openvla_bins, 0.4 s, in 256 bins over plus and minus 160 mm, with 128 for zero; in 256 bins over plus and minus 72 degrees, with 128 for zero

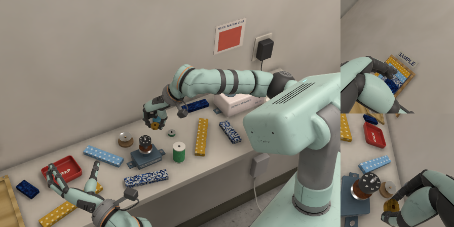R -48 35 1243, 0 73 68, -98 -15 15, 11, tips 14 22 105, 13 53 106, 6 37 52. L -213 119 922, -25 -73 64, 95 -5 32, 81, tips 13 10 103, 18 -89 104, 3 -89 105. Camera 974, 0 -73 -68

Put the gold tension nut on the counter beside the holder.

134 132 144 127 148 147 0 128 128 128 128 128 128 128 128 128 128 128 128 128 128 128 255 128 128 128 128 128 128 128 128 128
